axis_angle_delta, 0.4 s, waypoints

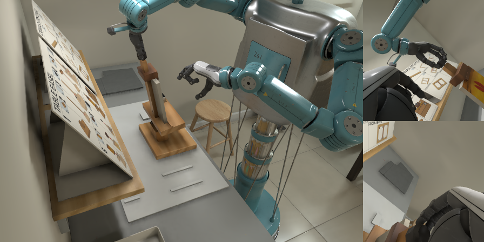R 524 -249 459, -19 4 -98, -36 -93 3, 29, tips 15 24 124, 21 67 125, 4 68 125. L 478 7 437, 26 -51 -82, -37 73 -58, 48, tips 15 -4 124, 15 -89 125, 6 -44 74. Camera 957 651 895, -46 -65 -60, -84 55 5

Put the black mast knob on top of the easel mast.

right position: -0.1 0.2 0.0; rotation: 0.21 -0.11 0.97 3.8; gripper: 2.7; thumb: 0.0 -0.1 0.0; index: 0.0 0.1 0.0; middle: 0.0 0.1 0.0
left position: 0.0 0.0 0.0; gripper: 4.7; thumb: 0.0 0.0 0.0; index: 0.1 0.0 0.0; middle: 0.0 0.0 0.1
